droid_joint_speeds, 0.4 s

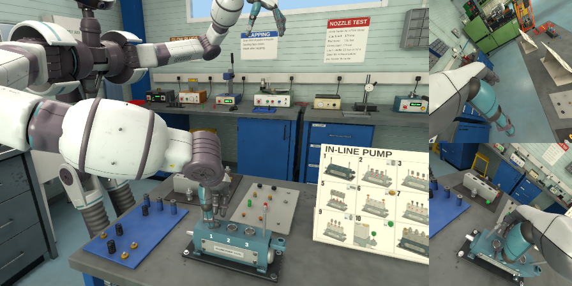R joints 90 56 -101 92 121 -53 -71, 638 -250 123, 0 0 -100, -1 100 0, 39, tips 21 28 153, 33 88 155, 9 87 155. L joints 107 61 -58 106 71 -106 51, 636 370 638, -1 0 -100, -96 -27 1, 119, tips 21 14 152, 30 -130 154, 6 -130 154. Torso joints 556. Base. Camera 873 -817 540, -36 88 -32, 93 37 -3

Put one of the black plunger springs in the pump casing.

[0.24, 0.12, 0.04, 0.21, 0.10, -0.39, -0.15, 0.65, 0.000, 0.003, 0.000, 0.000, 0.000, 0.000, 0.000, 0.000, 0.000, 0.00, 0.00, 0.00, 0.00, 0.00, 0.00, 0.00, 0.00, 0.000, 0.000, 0.000, 0.000, 0.000, 0.000, 0.000, 0.000, 0.000, -0.001, 0.000, 0.000, 0.000]
